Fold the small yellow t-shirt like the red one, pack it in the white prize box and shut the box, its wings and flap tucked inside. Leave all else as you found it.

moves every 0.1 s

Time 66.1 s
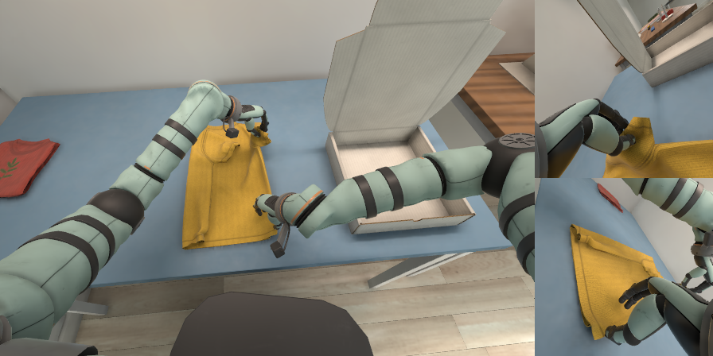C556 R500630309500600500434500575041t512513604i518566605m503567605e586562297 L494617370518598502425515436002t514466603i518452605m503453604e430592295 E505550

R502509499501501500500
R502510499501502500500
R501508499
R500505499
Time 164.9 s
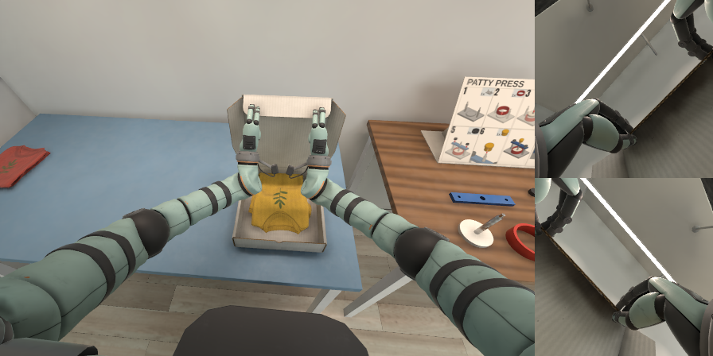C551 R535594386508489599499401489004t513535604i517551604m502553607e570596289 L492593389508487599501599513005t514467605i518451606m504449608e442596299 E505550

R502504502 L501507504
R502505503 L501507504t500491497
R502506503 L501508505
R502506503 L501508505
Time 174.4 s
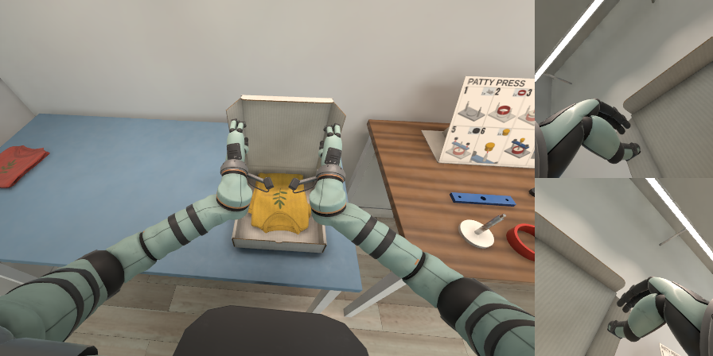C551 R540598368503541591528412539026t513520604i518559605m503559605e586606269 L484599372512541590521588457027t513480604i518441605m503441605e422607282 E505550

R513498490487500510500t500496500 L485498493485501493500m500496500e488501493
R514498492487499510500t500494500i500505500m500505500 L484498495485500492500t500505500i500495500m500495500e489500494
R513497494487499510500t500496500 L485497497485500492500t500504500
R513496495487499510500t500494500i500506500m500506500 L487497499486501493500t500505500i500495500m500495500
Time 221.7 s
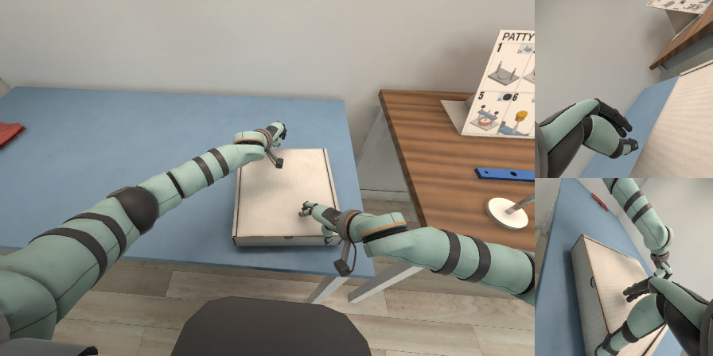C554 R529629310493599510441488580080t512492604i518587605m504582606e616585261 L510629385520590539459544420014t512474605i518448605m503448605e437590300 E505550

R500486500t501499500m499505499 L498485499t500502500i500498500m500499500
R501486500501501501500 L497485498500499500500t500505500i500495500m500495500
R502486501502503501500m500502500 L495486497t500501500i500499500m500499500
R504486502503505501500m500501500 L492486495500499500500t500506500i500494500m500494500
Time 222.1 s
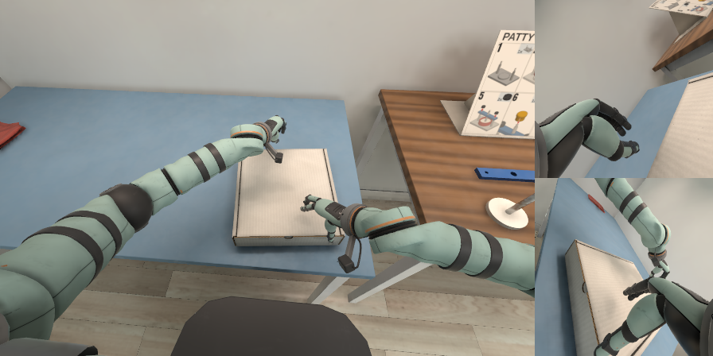C554 R530623310492599512443486581081t513491604i518587605m503587605e617583262 L508623384519590539460544420021t512477605i518444605m503444605e434589300 E505550

R506486502503505502500i500501500m500501500 L490485492500499499500t500501500i500499500m500499500
R508486503503504502500t500499500 L488486490500498499500t501507500i500494500m500494500
R510486503503504501500i500502500m500501500 L485486489t501501500i500499500m500499500e483499497
R512486504503505501500 L484486487500499500500t500506500i500494500m500494500e480498497
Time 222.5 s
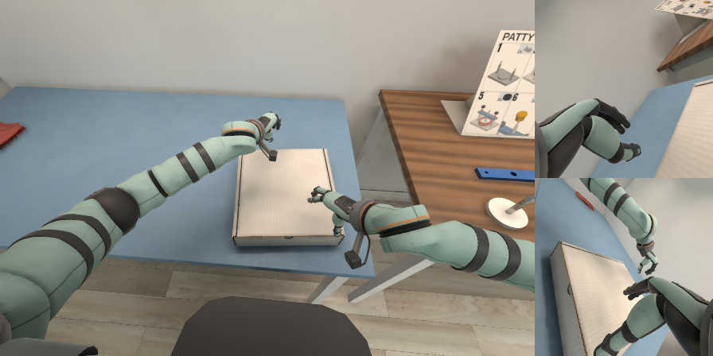C554 R533618312490598516448481583081t513491604i518587605m503588605e620580259 L504618381519590540462544419028t513481605i518440605m503440605e427589299 E505550

R513487504503505502500 L483487485500499500500t500501500i500499500m500499500
R513488504503505502500 L482488484500499500500t500506500i500494500m500494500
R513487504503505501500t500499500 L481487484500499500500t500501500i500499500m500499500
R514488505503505501500 L480488484500498500500t500506500i500494500m500494500
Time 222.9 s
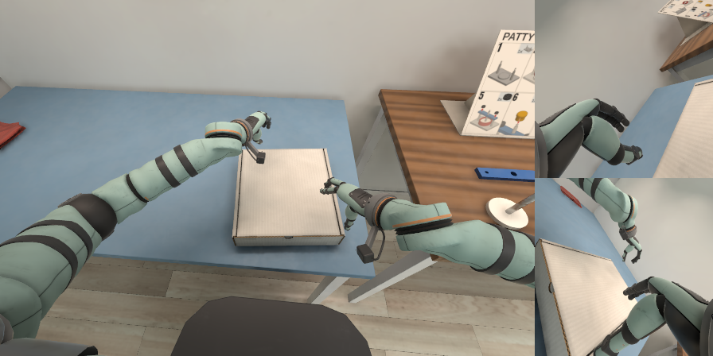C554 R539613314489597521455477586081t513490604i518587605m503589605e623577256 L497613375519590540463544418036t513485605i518436605m503436606e418590295 E505550

R514489505504504502500i500502499m500501500 L480489483t500501500i500499500m500499500
R513490504504504502500 L480489484500499501500t500506500i500494500m500494500
R512490504503505501500 L481490484500499501500t500501500i500499500m500499500
R512491504503505501500 L481491483500498500500t500507500i500494500m500494500
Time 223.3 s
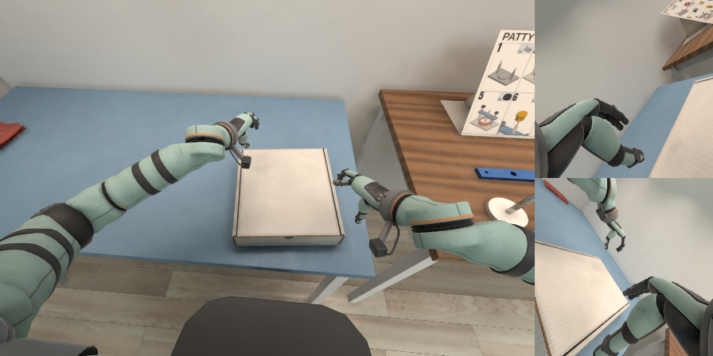C554 R546608317488596527463471588081t513490603i518585605m503590606e626573252 L487608367517590541464544418045t512489605i518431605m503431606e409590291 E505550

R512491505503505501500 L480491483500498499500t500502500i500499500m500499500
R512491505503505500500 L479491482499498500500t500507500i500493500m500493500
R512492504503505500500e504493495 L479492481499498500500t500503500i500497500m500497500
R512492504504505501500e503493495 L478492480500497500500t500508500i500492500m500492500
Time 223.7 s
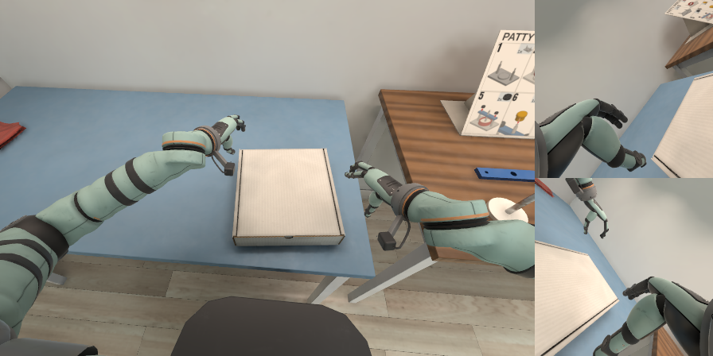C554 R551605319489594531469467589081t513490603i518585605m503590606e629570249 L480605361517590541467544416053t512493605i518427606m503428606e401590284 E505550

R512492504504505501500 L478492479t500504500i500497500m500497500
R512493504503505501500 L477493478500498500500t500508500i500492500m500492500e478493484
R512493505503506501500 L476493478500498500500t500505500i500496500m500496500
R513493505503506500500 L475493477500498500500t500509499i500492499m500491499
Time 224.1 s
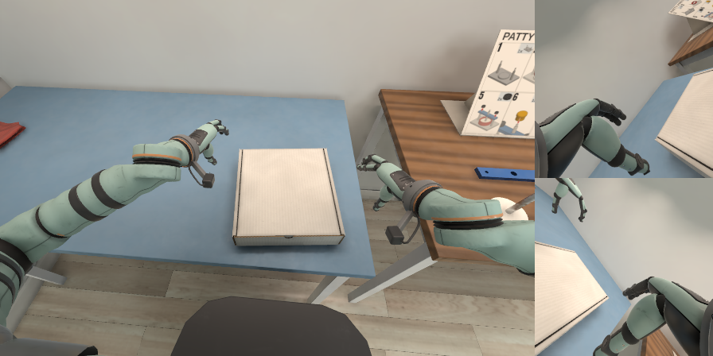C554 R557601322490592537477462590081t513490603i518585605m503590605e630568246 L468601350515590542470544415070t512502605i518419606m503420606e391587276 E505550

R513493505503505500500 L475494476500498500500t500504500i500496500m500496500
R512494504503504501500 L476495477500497500500t501506499i500494499m500493500
R511495504503504501500 L478495479t501502500i500498500m500497500
R509497503503504500500 L482496483499499501500t500504499i500497499m500496500
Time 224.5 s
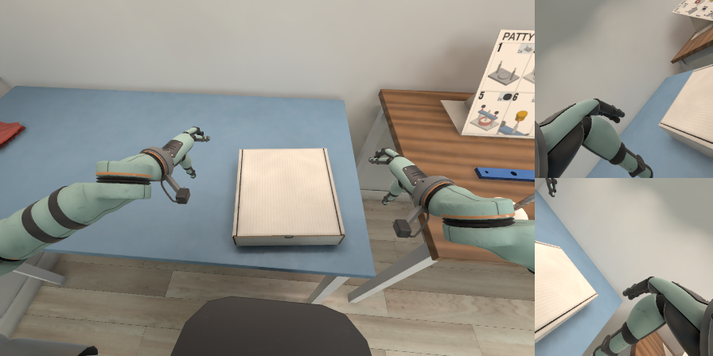C554 R562599325492591542484458589081t513490603i518585605m503590605e631567244 L458599341514590542473544415081t513508604i518414605m503413606e382583266 E505550

R506497502 L488497488499499501500
R503498501501501500500 L494498494500499500500
hold
hold
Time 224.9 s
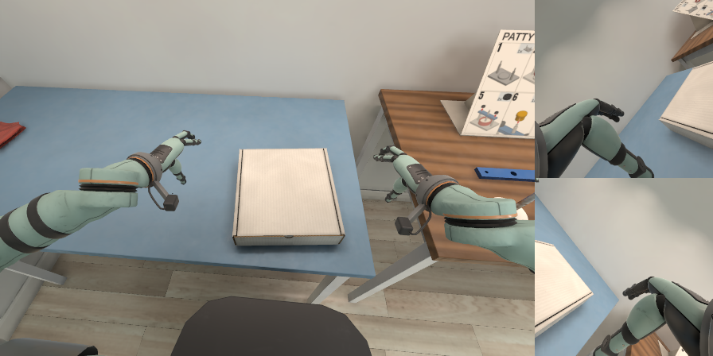C554 R564599326493590543486456589081t513490603i518585605m503590605e632567243 L455599338513590542474544414081t513510603i518411604m503411606e379581262 E505550

hold
hold
hold
hold
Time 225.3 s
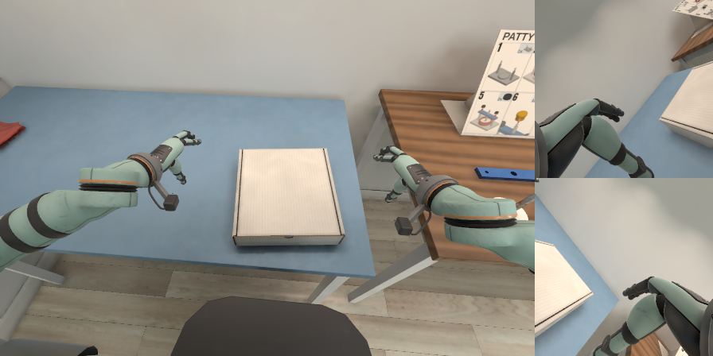C554 R564599326493590543486456589081t513490603i518585605m503590605e632567243 L455599338513590542474544414081t513510603i518411604m503411606e379581262 E505550

hold
hold
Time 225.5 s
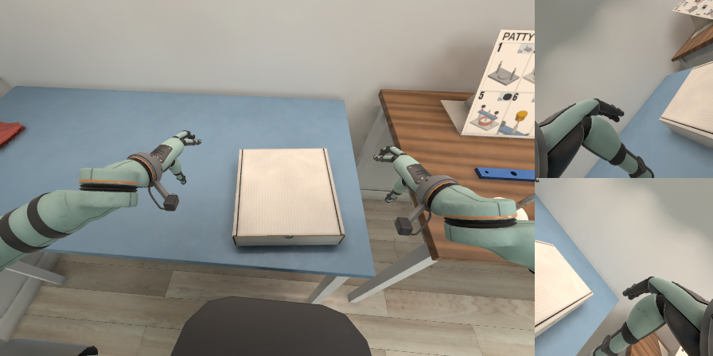C554 R564599326493590543486456589081t513490603i518585605m503590605e632567243 L455599338513590542474544414081t513510603i518411604m503411606e379581262 E505550

hold
hold
hold
hold
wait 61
done
